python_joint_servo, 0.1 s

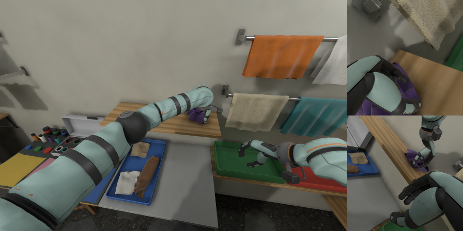R joints 25 72 -19 135 86 -69 54, 385 -200 382, 7 23 -97, 87 47 17, 24, tips 13 21 104, 18 58 105, 3 58 105. L joints 87 9 -62 44 79 -72 57, 620 -81 367, -2 -4 -100, -95 32 1, 21, tips 13 -16 104, 13 -63 105, 6 -37 62. Torso joints 400. Base. Head 9 36. Camera 86 11 768, 80 12 -59, 15 -99 0
right.servo_j([0.435, 1.262, -0.326, 2.363, 1.496, -1.213, 0.944])
right.gripper.move(0.024)
right.move_thumb(0.013, 0.021, 0.104)
right.move_index(0.018, 0.058, 0.105)
right.move_middle(0.003, 0.058, 0.105)
left.servo_j([1.514, 0.157, -1.083, 0.770, 1.374, -1.261, 0.987])
left.gripper.move(0.021)
left.move_thumb(0.013, -0.016, 0.104)
left.move_index(0.013, -0.063, 0.105)
left.move_middle(0.006, -0.037, 0.062)
torso.move(0.400)
base.move(0.000, 0.000, 0.000)
head.move(0.149, 0.621)

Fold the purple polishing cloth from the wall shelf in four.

right.move_index(0.017, 0.058, 0.105)
left.servo_j([1.501, 0.153, -1.088, 0.766, 1.360, -1.245, 0.982])
left.move_middle(0.005, -0.037, 0.063)
head.move(0.149, 0.622)
